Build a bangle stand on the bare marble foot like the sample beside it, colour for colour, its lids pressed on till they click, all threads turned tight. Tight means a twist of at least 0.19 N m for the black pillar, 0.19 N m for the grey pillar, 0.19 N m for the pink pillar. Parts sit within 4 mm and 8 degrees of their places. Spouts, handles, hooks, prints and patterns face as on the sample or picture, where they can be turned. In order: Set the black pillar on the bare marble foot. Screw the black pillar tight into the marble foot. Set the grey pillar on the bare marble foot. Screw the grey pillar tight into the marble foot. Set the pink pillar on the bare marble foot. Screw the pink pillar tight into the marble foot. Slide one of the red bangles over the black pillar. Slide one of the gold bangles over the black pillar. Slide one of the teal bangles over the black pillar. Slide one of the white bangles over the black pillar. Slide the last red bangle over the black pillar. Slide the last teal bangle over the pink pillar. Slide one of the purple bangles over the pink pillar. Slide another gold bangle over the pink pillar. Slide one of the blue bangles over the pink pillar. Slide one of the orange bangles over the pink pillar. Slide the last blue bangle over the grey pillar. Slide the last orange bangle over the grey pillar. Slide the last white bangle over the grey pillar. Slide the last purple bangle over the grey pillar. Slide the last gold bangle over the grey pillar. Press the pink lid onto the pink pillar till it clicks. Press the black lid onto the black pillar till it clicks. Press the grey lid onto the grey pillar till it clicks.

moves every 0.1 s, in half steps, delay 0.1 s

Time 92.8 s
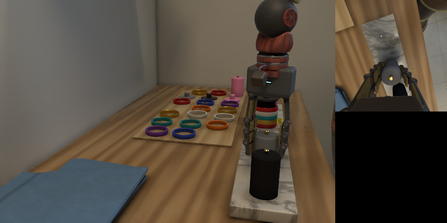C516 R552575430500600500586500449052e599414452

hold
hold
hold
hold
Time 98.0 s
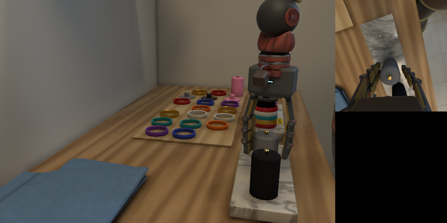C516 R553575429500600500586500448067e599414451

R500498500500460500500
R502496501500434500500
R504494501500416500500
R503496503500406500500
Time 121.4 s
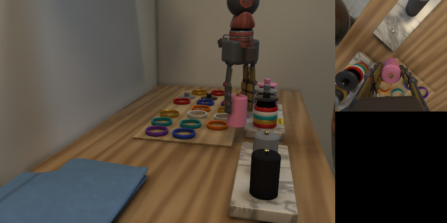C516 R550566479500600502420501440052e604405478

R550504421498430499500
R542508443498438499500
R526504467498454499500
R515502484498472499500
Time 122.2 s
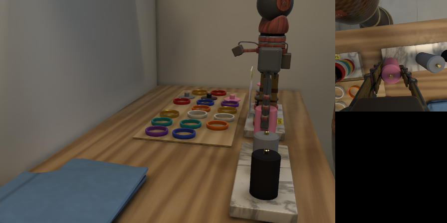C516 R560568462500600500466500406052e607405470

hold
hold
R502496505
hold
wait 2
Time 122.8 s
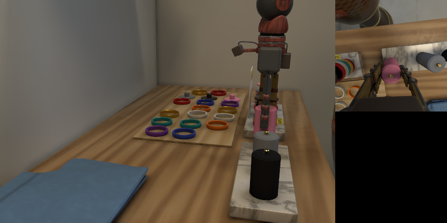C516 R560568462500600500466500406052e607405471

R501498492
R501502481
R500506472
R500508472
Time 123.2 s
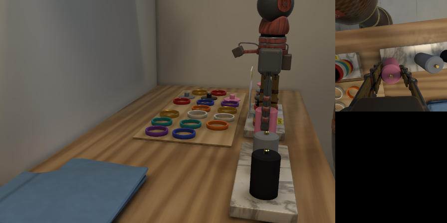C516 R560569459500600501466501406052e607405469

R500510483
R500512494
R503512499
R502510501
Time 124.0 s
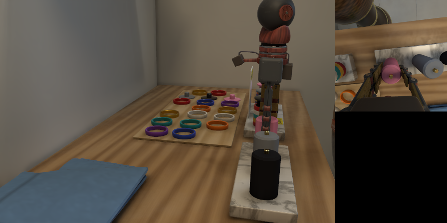C516 R560573456499600501466500406052e603409466

hold
hold
R504506501500530500500
R504506501498562499500
R504506501498588499500
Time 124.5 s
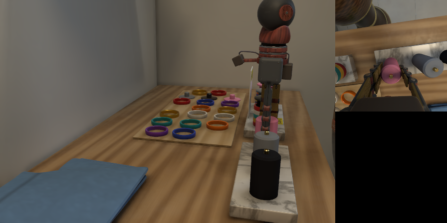C516 R560573456500600501458500409052e603409466

R504506501500604500500
R504506501500610500500
R504506501498612499500
R504506501497612501500
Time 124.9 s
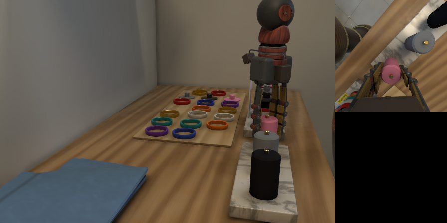C516 R559573456500600501405501468052e603409466

R504506501499612502500
R504506501500612500500
R506506502500614500500
R506506502499614502500
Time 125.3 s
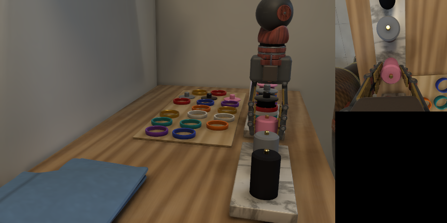C516 R559573456501600501408500539052e603409466

R506506502499612502500
R506506502500612500500
R506504502500612500500
R506504500498612499500
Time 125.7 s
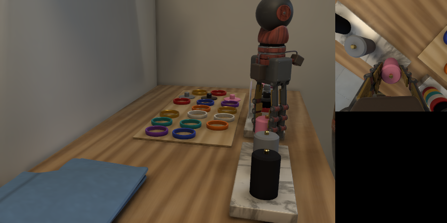C516 R559573456501600500466500594052e603409467

R506504500498614499500
R506504500498614499500
R506504500498612499500
R506504500497612501500
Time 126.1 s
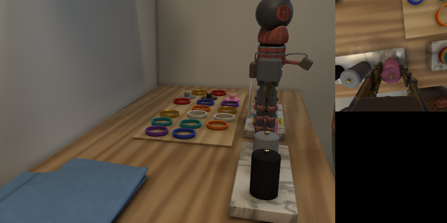C516 R559573456500600500547500588052e603409467

R506504500497612501500
R506504500497612501500
R504504500497614501500
R504504500497614501500
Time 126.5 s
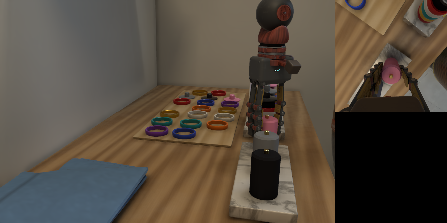C516 R560573456500600500599500516052e603409467

R504504500499610502500
R504504500499596502500
R504504500499578502500
R504504500499546502500
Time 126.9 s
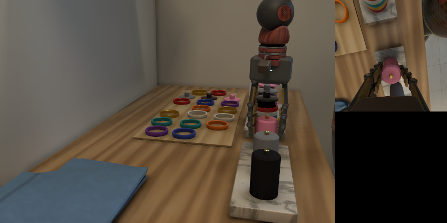C516 R560573456500600500587500451052e603409466

hold
hold
hold
R504504500500500500514
hold
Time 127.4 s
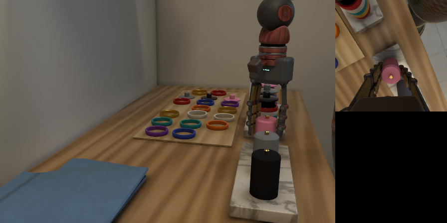C516 R560573456500600500575500434052e603409466

hold
hold
hold
hold
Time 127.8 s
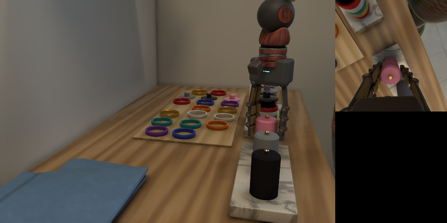C516 R560574456500600500575500434060e602409466

hold
hold
R502496501500484500500
R502496501500456500500
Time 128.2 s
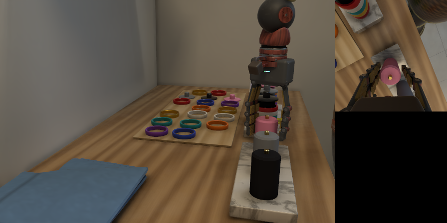C516 R560574456500600500576500435066e602409466

R502496501500428500500
R501498503500404500500
R501496503500392500500
R504496501500390500500
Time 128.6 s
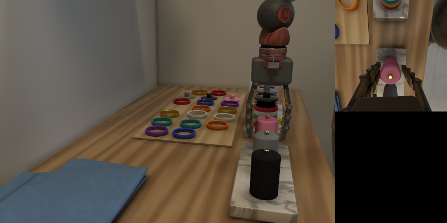C516 R560574456500600500599500488066e602409466

R504496501500390500500
R504498501500388500500
R501496503500388500500
R501496503500388500500
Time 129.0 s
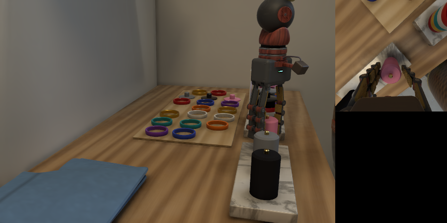C516 R560574456500600500576500565066e602409466

R501496503500390500500
R502496501500390500500
R502496501500388500500
R502496501500388500500
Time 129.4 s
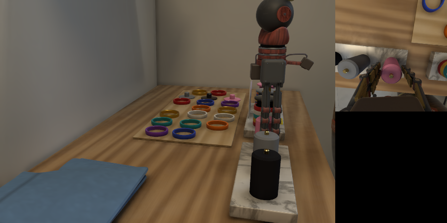C516 R560574456501600500504500600066e602409466

R504496501500390500500
R503496503500390500500
R501496503500388500500
R502496501500388500500
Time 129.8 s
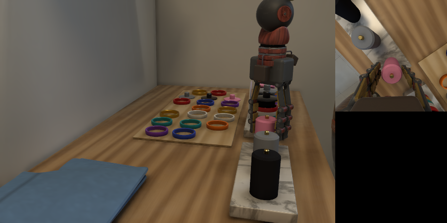C516 R560574456501600500429500570066e603409466

R502496501499390502500
R504496501499390502500
R503496503500388500500
R502496501500388500500
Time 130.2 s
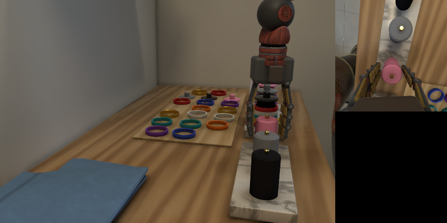C516 R560573456500600500400500495066e603409466

R500498500500390500500
R502498501502390501500
R504496501499398502500
R504496501500412500500
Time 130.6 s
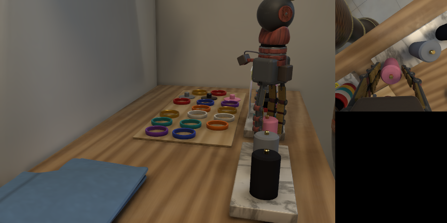C516 R560574456500600500442500418066e603409466

R501496503500440500500
R501496503500472500500
hold
hold
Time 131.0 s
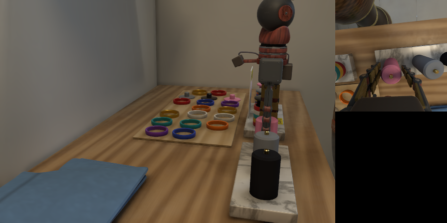C516 R560573456500600500467500406066e603409466

hold
R502496501499500502480
hold
R502498501500500500500
hold
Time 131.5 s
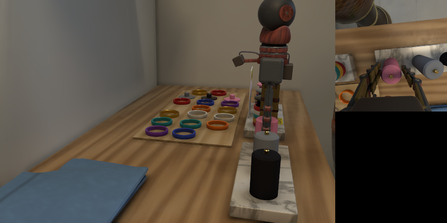C516 R560573456499600500467500406066e603409466

hold
hold
hold
hold
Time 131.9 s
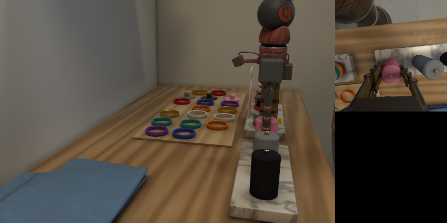C516 R560573456500600500467500406053e603409466

R504496501500500500492
hold
R504496501500516500500
R504496501500546500500
R504496501500574500500
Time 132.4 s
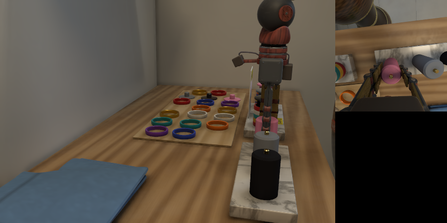C516 R560573456500600500463500407052e603409466

R504496501500596500500
R504496501500608500500
R504496501498612499500
R504496501498612499500
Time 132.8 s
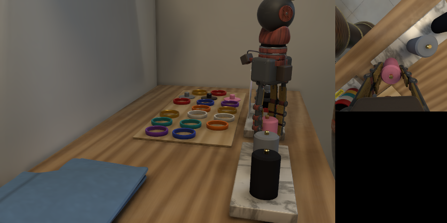C516 R560573456500600501414500450052e603409466

R506496502500612500500
R506496502500612500500
R506496502500612500500
R506496502500612500500
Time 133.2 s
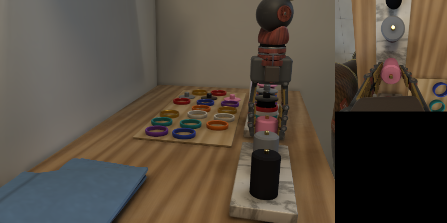C516 R559574456501600501405500530052e603409466

R506496502500612500500
R506496502500612500500
R506496500500612500500
R506496500500612500500
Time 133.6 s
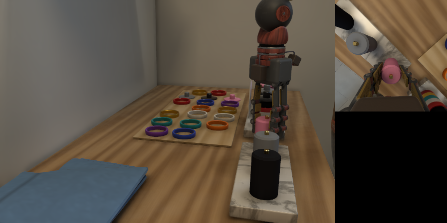C516 R559574456501600500458500591052e603409466

R506496500500612500500
R506496500500612500500
R506496500498612499500
R506496500498612499500
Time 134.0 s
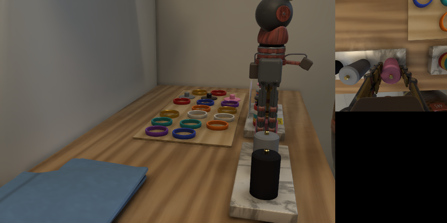C516 R559574456500600500538500592052e603409467

R507496498498612499500
R505496498497612501500
R505496498497612501500
R505496498497612501500
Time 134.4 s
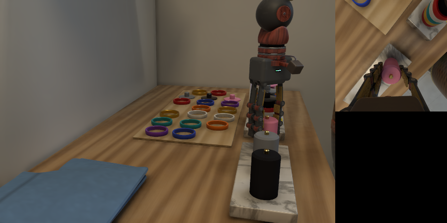C516 R559574456500600500597500524052e603409467

R505496498499612502500
R504496500499604502500
R504496500499588502500
R503496499499562502500
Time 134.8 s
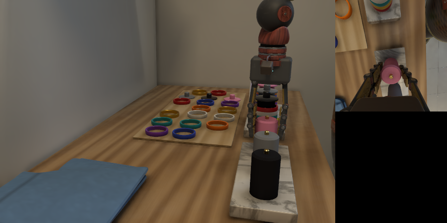C516 R560574456500600500590500456052e603409466

R503496499499530502500
hold
hold
R503496499499498502514
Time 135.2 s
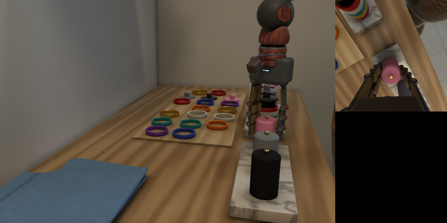C516 R560574456500600500574500432052e603409466

hold
hold
hold
hold
R503496503500500500500
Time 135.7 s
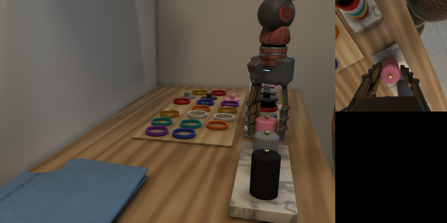C516 R560574455499600500574500433063e603409466

R501496503500496500500
R501498503500470500500
R502498501500440500500
R504496501500414500500
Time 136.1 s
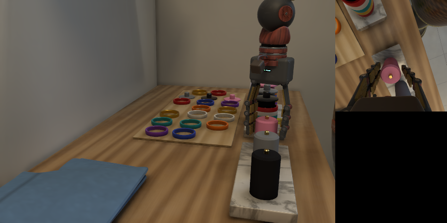C516 R560574456500600500583500445066e603409466

R502496501500396500500
R502496501500390500500
R501498503500388500500
R503498503500388500500
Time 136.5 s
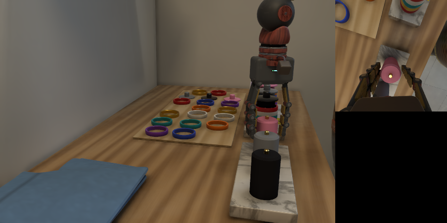C516 R560574456500600500598500517066e603409466

R503498503500388500500
R502496501500388500500
R502496501500388500500
R502496501500388500500
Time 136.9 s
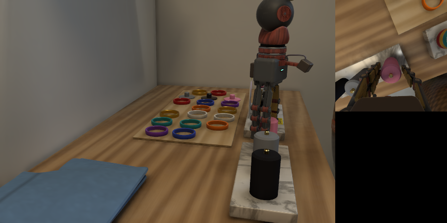C516 R560574456501600500544500590066e603409467

R503498503500388500500
R503498503500388500500
R502496501500388500500
R502496501500388500500
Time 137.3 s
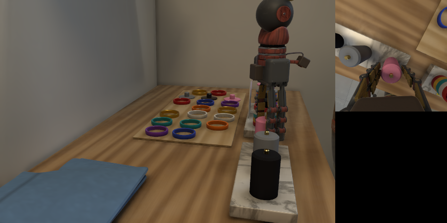C516 R560574456501600500473500596066e603409467

R502496501499388502500
R504498501499390502500
R504496501500390500500
R502496501502388501500
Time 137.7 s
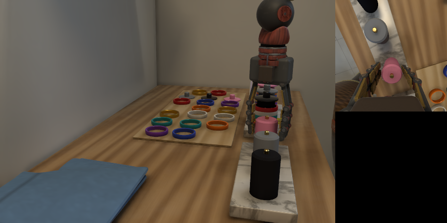C516 R560574456501600500411500545066e603409467

R499496502502388501500
R502498501500388500500
R502498501500388500500
R503498503500388500500
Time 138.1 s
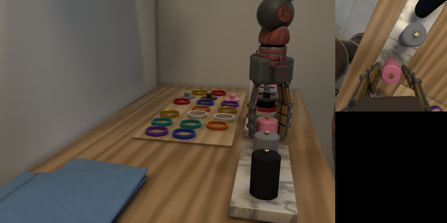C516 R560574456500600501407501464066e603409466

R504496501500392500500
R504496501500406500500
R502496501499424502500
R502498501499456502500
